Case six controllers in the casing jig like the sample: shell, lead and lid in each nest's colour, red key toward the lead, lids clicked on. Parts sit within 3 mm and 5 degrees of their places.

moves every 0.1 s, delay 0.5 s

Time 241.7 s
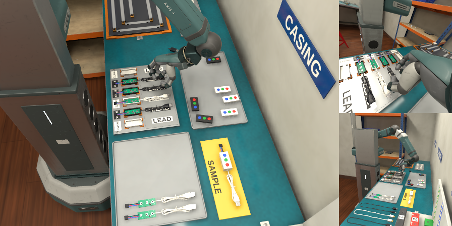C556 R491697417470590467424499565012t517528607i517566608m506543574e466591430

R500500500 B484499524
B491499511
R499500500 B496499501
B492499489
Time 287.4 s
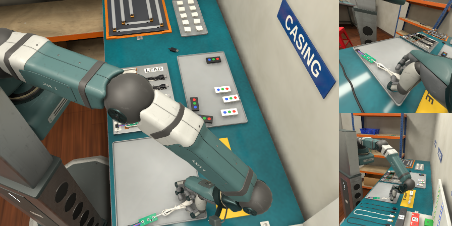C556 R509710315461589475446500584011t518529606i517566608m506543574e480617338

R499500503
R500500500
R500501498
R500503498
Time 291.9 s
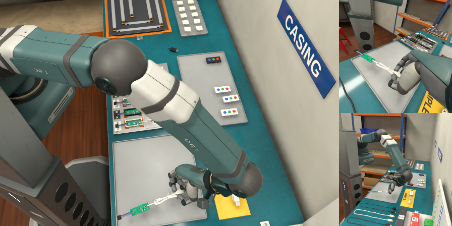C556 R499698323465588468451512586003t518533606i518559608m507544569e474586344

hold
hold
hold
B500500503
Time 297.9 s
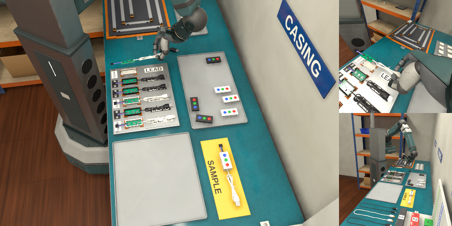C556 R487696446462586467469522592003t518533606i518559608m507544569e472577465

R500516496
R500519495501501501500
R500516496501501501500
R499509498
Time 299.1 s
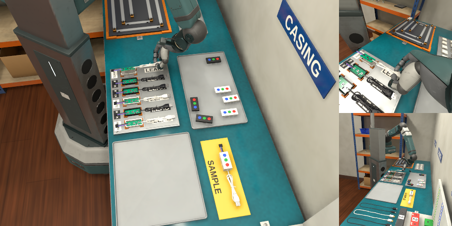C556 R486704444459586468470520593003t518533606i518559608m507544569e474584462

R500506501
R501505500
R500504500
R500504500
R500504500
R500504500
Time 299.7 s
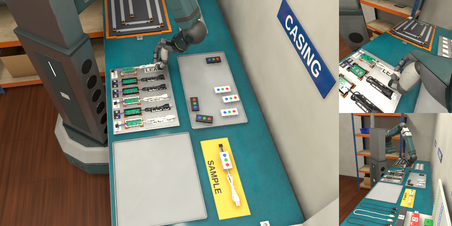C556 R486706444459586468470520593003t518533606i518559608m507544569e475585462

R500503500
hold
hold
hold
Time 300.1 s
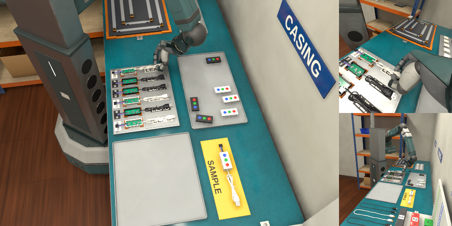C556 R486708444459586468470520593003t518533606i518559608m507544569e475587461

hold
Rt499500500i500499499
Rt501500500i500499500
Rt500498500i500502500
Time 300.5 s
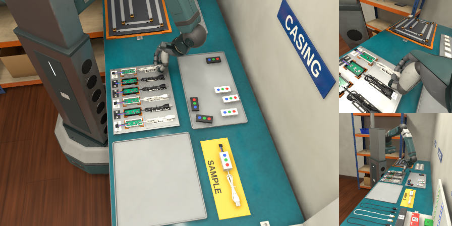C556 R487709444459586468470520593003t518533606i518559608m507544569e476587461

Rt500495501i499505500
Rt499494500i499507499m500500501
Rt499497500m500500503
Rm500500504
Rm500500504
hold
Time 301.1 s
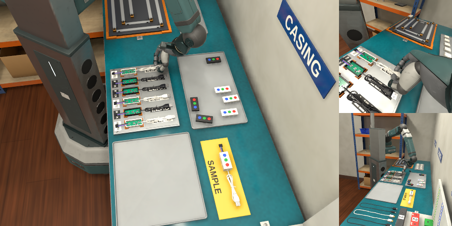C556 R487708444459586468470520593006t518531606i518561608m507544569e476587461

Ri500499500
R500498500m500500501
R500496500
R500493500
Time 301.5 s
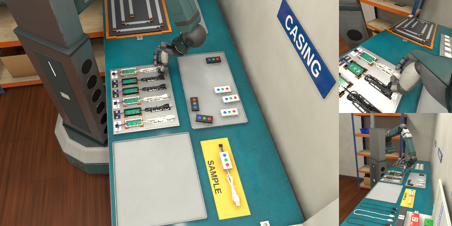C556 R487708444459586468470520593012t517528606i517566608m507544572e476587461

R500489500
R500486500
R500484501
R500481501
R500477500
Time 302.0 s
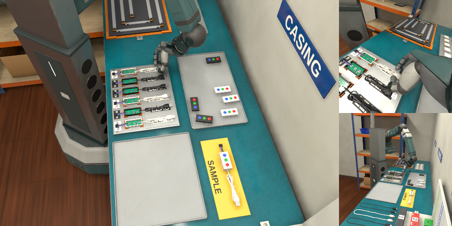C556 R486707444459586468470520593011t517528606i517566608m507544574e475586461

R500476500
R500477500
R500484500
R500493500
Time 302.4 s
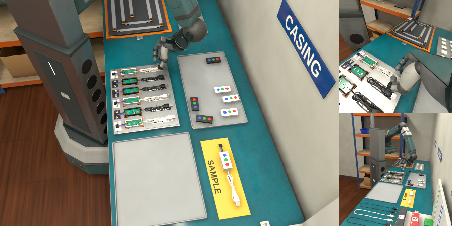C556 R487701444459586468470520593011t517528606i517566608m507544574e473581463

hold
hold
hold
Ri500501500
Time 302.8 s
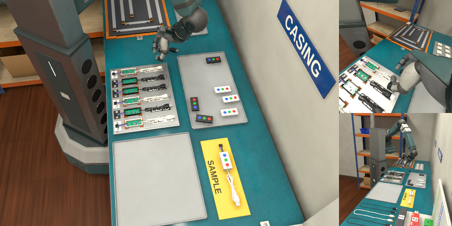C556 R486691444459586468470520593011t517528606i517566608m507544574e470575465

Rt513506503i499506504m499499504
Rt535523500i498530511m498509530
Rt546541489i504560501m497551551
Rt536554475i508562490m498596533
Rt509555466i510547480m500595502
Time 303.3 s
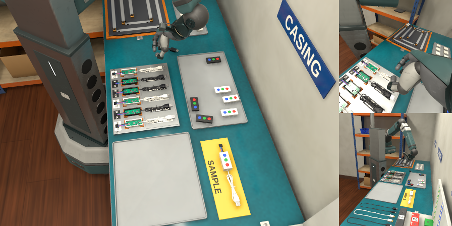C556 R486690444459586468470520593011t517528606i517566608m507544574e470574465

Rt490541473i507522485
Rt488522484i503505495
Rt494505497i500477514m500500499
Rt501490510i497428515m500452518
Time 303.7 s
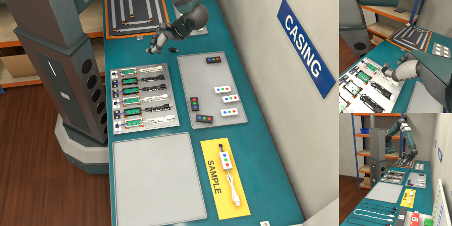C556 R486690444459586468470520593026t565564600i519621613m503589627e470574465

Rt496477521i495405478m500404497
Rt483468524i496428452m501404458
Rt479475517i498470450m502442442
Rt482486508m501484460
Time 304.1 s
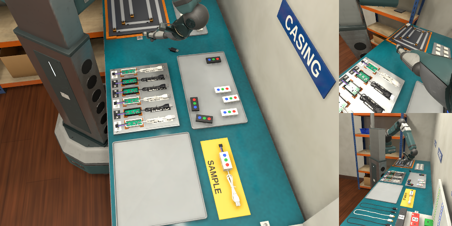C556 R487690444459586468470520593023t558603573i526636605m504646609e470574465

Rt491494503i500500492
Rt497496501i500500497m500500493
Rt508497503m500496508
Rt517493506m500501513
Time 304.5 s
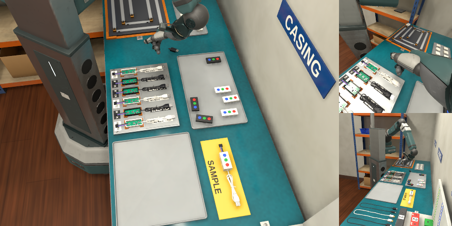C556 R487690444459586468470520593000t544574599i521542573m506541582e470574465

Rt515495505m500503516
Rt510496503m500504515
Rt504497502m500501511
Rm500500509
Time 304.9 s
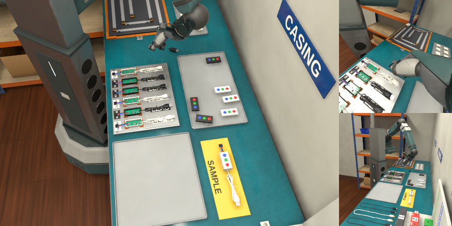C556 R487690444459586468470520593000t537568602i521542564m505538568e470574465

Rm500500509
Rm500500509
Rm500500508
Rm500501508
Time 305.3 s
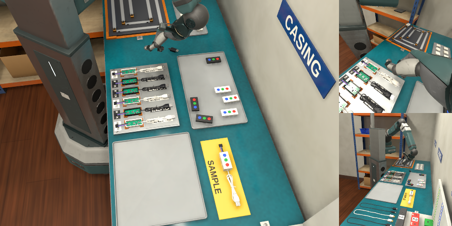C556 R487690444459586468470520593000t552562607i521542564m505540588e470574465

Rm500501508
Rm500502508
Rm500503508
R502499500498501500500m500503508
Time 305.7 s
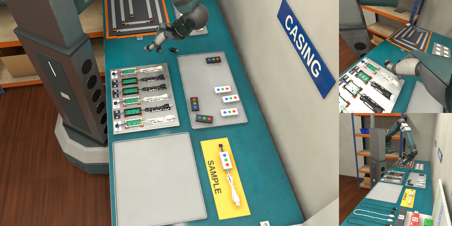C556 R487690444459586468470520593000t553561608i521542564m505540599e470574465

R515499501491508500500m500504508
R530499503483517500500
R542499505477525499500
R550498505475531497500
